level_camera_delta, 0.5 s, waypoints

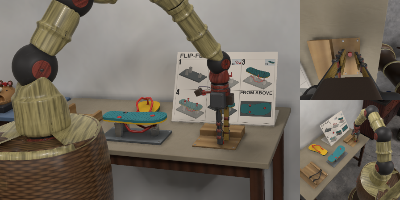R 204 691 1690, 0 100 0, -38 0 -92, 31. Camera 723, -2 30 95, 100 8 0

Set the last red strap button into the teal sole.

R499504500500500500478
